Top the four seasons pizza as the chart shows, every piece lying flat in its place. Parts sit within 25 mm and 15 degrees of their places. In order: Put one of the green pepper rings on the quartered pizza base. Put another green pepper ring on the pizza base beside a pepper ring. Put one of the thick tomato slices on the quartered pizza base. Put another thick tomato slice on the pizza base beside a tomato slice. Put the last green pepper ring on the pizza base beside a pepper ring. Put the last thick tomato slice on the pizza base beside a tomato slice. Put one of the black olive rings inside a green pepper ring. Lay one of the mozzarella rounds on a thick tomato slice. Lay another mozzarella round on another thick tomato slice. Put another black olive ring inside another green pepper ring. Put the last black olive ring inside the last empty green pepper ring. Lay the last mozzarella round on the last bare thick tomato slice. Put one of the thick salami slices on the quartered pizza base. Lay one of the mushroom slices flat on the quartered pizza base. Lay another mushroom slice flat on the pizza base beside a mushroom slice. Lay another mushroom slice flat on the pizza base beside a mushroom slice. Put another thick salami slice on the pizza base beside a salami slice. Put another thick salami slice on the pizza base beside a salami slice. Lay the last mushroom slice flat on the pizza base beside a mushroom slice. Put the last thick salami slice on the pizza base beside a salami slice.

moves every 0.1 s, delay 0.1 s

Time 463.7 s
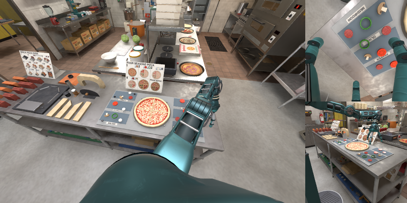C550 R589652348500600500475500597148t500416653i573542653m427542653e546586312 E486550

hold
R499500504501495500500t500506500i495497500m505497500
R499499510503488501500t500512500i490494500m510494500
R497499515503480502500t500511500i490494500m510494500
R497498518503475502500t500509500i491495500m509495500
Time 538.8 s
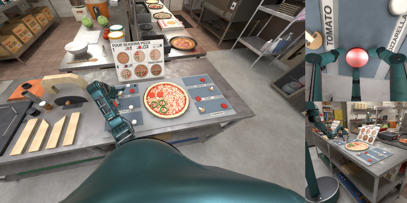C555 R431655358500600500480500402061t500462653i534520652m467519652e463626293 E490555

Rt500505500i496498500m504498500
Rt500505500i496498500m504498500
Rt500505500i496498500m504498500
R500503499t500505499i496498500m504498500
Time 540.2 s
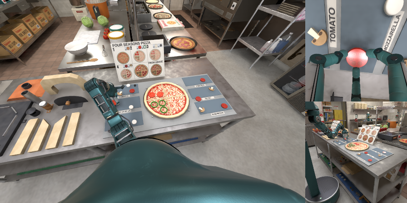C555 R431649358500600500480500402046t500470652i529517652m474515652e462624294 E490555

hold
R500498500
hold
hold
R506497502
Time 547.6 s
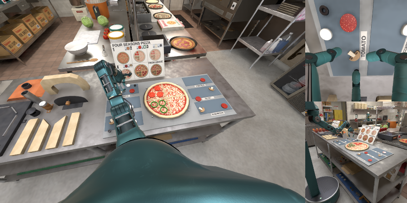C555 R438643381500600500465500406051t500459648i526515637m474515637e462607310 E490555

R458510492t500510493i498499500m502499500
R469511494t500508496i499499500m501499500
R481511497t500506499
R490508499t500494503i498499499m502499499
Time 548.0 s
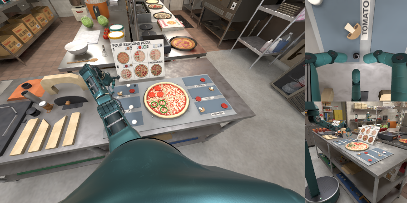C555 R420647378501600499465500406036t500472637i522513637m478513637e452600309 E490555

Rt500495502i496498498m504498498
Rt500503499i500500501m500500501
R500500500i501501501m499501501
R500500499500499500500
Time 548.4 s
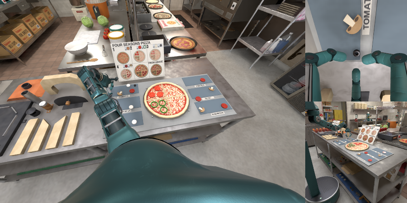C555 R417649377500600500465500406033t500470638i519511636m481511636e450598309 E490555

hold
R500500500
R500504500
R500509500
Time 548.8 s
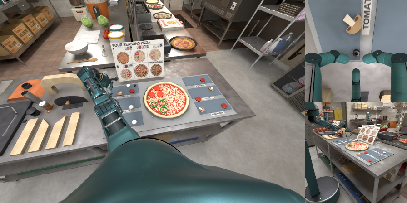C555 R417649377500600500466500406032t500476637i521512637m479512637e450598309 E490555

R500515500
R500519500
R500519500
R500515499
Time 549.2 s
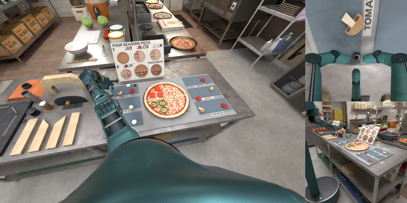C555 R417654377500600499466500406032t500476637i521512637m479512637e451599308 E490555

R500508499
hold
hold
Rt500502500i497498500m503498500
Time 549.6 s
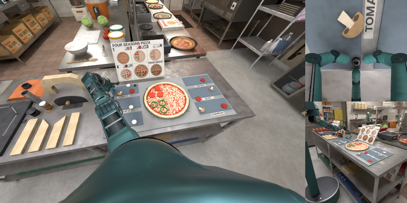C555 R417658377500600499466500406032t500476637i521512637m479512637e451600308 E490555

Rt500504500i495497500m505497500
Rt500504500
Rt500504500i495497500m505497500
Rt500504500i495497500m505497500
Rt500504500i495497500m505497500
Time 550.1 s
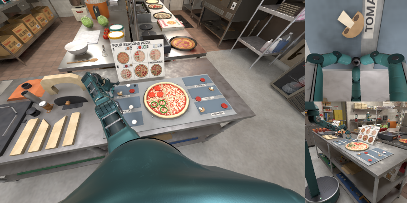C555 R417658377500600500466500406023t500480637i517510637m483510637e451600308 E490555

Rt500504500i495497500m505497500
Rt500500499i499499499m501499499
Rt500501498i496498497m504498497
Rt500502498i496498496m504498496
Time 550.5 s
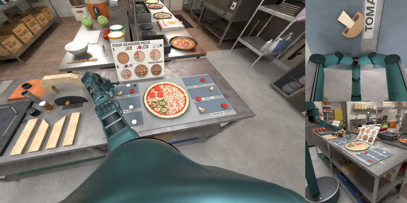C555 R417658377500600500466500406015t500483637i513507638m487507638e451600308 E490555

hold
R500497500
R500492500t500501499
R500486501
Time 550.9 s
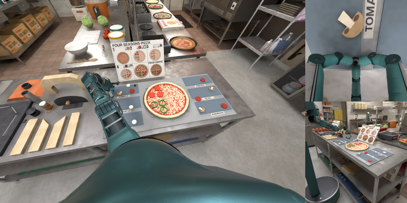C555 R417658377500600500466500406014t500483636i512507636m488507636e451600308 E490555

R500482500
R500483500
R500488500
R500494500
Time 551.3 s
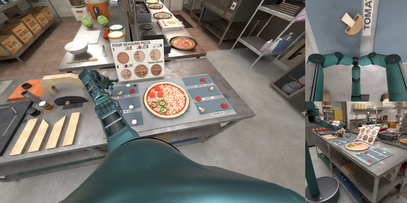C555 R417652377500600500466500406014t500483636i512507636m488507636e451599308 E490555

R500498500500500500500
hold
hold
R506498498
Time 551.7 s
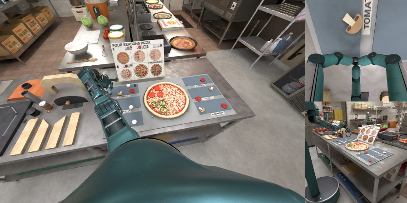C555 R417650377500600500466500406014t500483636i512507636m488507636e450599308 E490555

R514495496
R525493494
R535493491
R545495488500499500500m503498498
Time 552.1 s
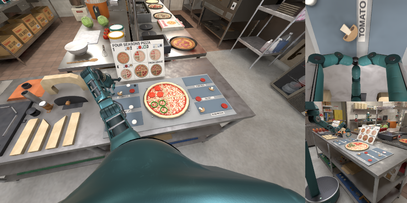C555 R424648375500600500466500406014t500483636i512507636m488507636e454605307 E490555

R550496486
R552497486500498500500
R552498486
R552499486499498499500
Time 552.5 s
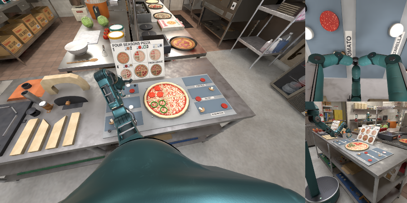C555 R445646370499600501468501405014t500483636i512507636m488507636e465619302 E490555

R551500486499498499500
R552501486m503498498
R552501487m503498498
R552501487
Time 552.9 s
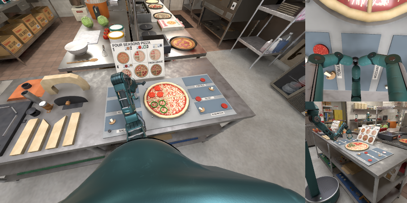C555 R467646364500600501470501405014t500483636i512507636m488507636e478628298 E490555

R551501486
R551503486499502500500
R549504487500503500500
R544506488500504500500
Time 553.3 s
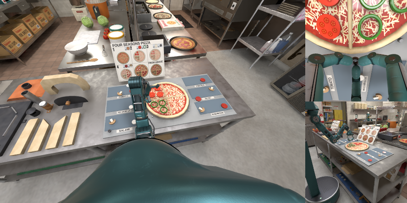C555 R488647358499600500468500405014t500483636i512507636m488507636e489634294 E490555

R537508490500504499500
R525513493499503499500i497497498
R514517496i497497498
R506516499500501500500i497497498
